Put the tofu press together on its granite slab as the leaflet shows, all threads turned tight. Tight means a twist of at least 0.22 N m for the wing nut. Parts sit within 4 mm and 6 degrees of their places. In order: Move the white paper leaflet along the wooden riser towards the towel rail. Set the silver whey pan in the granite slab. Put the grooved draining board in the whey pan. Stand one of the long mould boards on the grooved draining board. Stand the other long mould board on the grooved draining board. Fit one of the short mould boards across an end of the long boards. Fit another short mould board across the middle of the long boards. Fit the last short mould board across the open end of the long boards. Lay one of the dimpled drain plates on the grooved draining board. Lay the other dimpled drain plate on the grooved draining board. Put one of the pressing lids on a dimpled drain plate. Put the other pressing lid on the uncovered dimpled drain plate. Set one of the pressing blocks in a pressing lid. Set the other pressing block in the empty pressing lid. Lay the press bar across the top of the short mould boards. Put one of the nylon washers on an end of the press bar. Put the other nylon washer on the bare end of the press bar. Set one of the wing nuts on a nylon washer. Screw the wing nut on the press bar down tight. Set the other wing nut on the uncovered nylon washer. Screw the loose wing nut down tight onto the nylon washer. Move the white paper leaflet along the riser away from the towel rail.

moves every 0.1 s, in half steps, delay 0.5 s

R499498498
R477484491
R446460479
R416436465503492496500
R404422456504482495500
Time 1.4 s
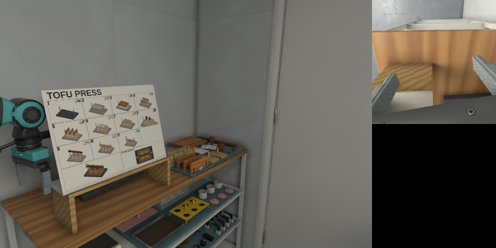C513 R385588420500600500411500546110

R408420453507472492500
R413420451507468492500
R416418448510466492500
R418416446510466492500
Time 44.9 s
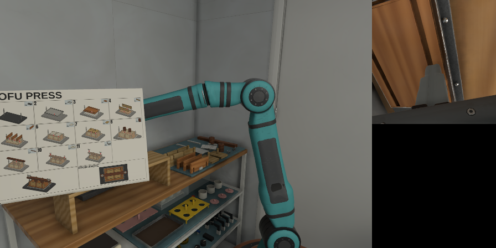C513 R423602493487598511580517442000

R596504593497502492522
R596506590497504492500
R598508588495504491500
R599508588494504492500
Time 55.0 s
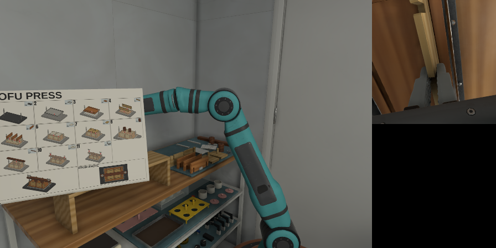C513 R408604500509599494579489439010

R498496501499506508500
hold
R498498501
R498500501
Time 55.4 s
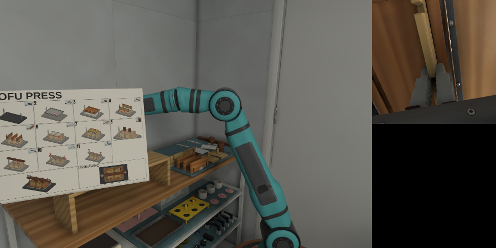C513 R408604500508599495579490439008

hold
R498502501
hold
hold
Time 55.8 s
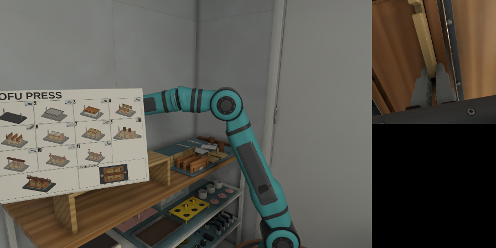C513 R409604499507600494577491437008

hold
hold
R500500497
R503500495
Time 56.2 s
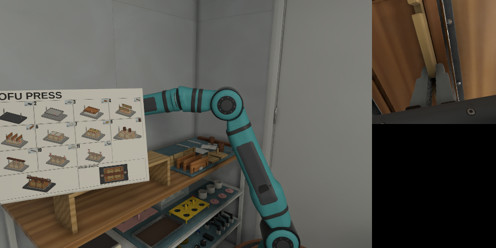C513 R409604499506600494577491437008

R505500491
R508496488
R510496487
R513496487
R514496489
R515498490
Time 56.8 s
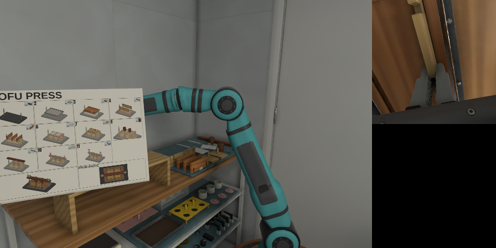C513 R408604499505600494577492437008

R517498489
R518498488
R521498485
R525498483
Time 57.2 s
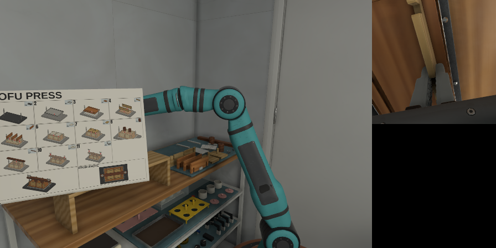C513 R410604497504600495577493437008

R526498481
R525498480
R525500480
R525500480
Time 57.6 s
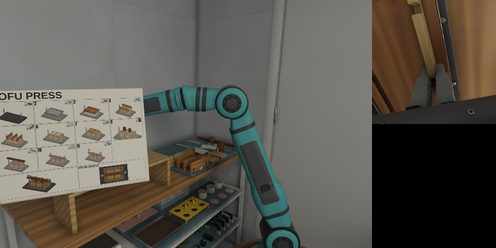C513 R410604496501600497577497436008

R525500480
R525502480
R525502480
R525502480
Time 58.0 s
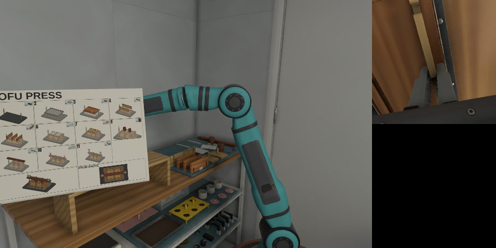C513 R412604495501600497577497437011

R525504480
R525504480
R525504480
R525506480
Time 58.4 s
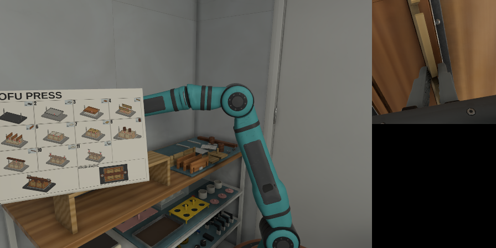C513 R414604493501600497577498437014

R525506480
R525506480
R525504480
R522506482
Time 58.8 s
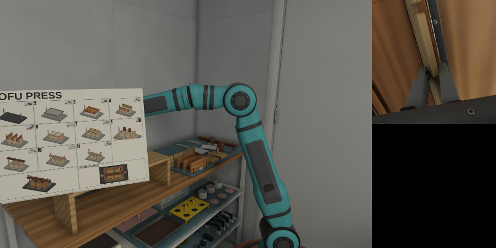C513 R416604492500600497577498437017

hold
hold
hold
hold
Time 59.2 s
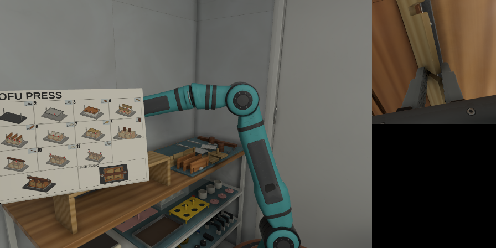C513 R418604490501600497577498437023

R508504494
R503502497
R500502500495500497500
R497500503496500498500
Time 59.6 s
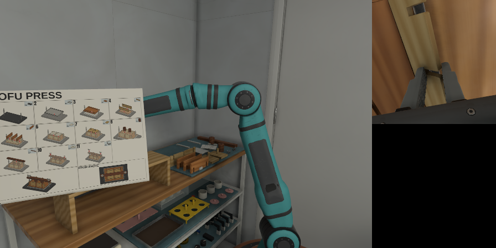C513 R420604489502600497578496437024

R491498505
R492500506498502501500
R489504509500502500500
R488508510501500502500
R487508513501500502500
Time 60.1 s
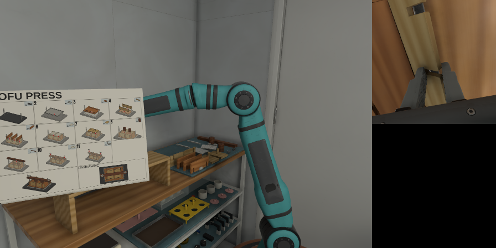C513 R420604489503600495577495437024

R489508512501500502500
R487510513501500502500
R486514514503500503500
R484518515504500505500
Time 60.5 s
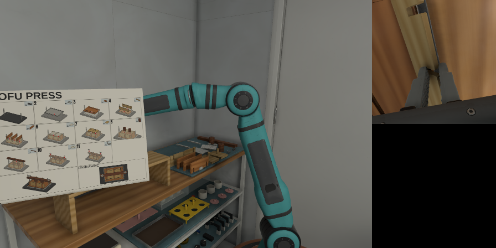C513 R418602490502600496577496436016

R502500499500500500500
hold
R511504494
hold
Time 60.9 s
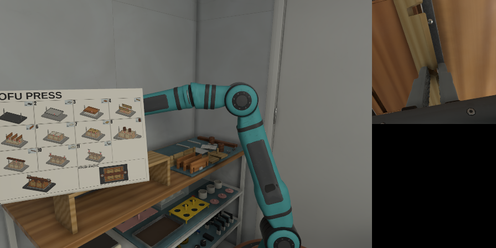C513 R416601491501600496577497437014

hold
hold
hold
R504502499
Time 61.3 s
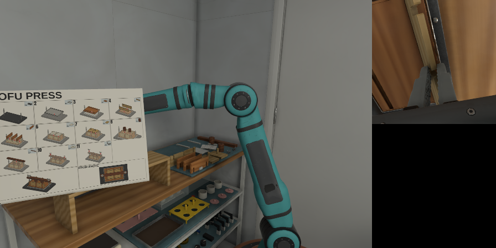C513 R415600492500600497577499436011

R501500502
R498498504
R497496505
R497496505
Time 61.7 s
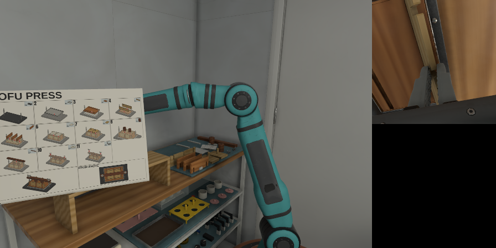C513 R416600492499600497577499437011

R497496505
R497498505
R497498505
hold
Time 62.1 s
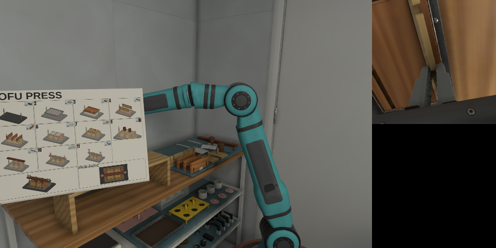C513 R415600492500600498577499436009

hold
R502498499
hold
hold
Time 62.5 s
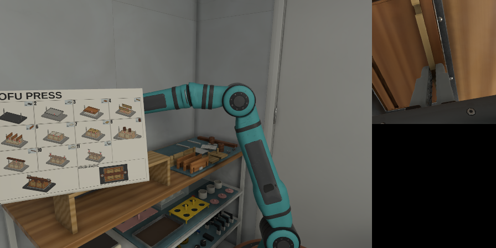C513 R414600493500600497577498436008

R503498497499500498512
hold
hold
hold
R501502502
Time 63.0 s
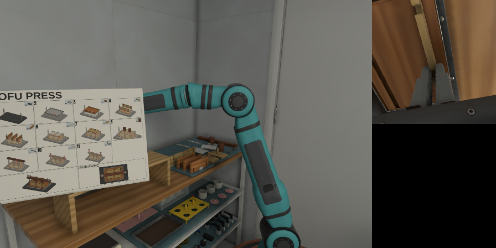C513 R413600494500600497577498436007

R501516502501500502500
R501530502504500502500
R503540500506500501500
R504538499
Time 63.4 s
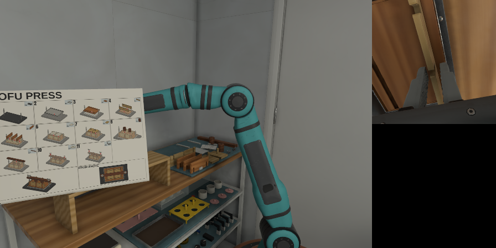C513 R413600493501600497577497436019

R504532499
R503520500
hold
hold
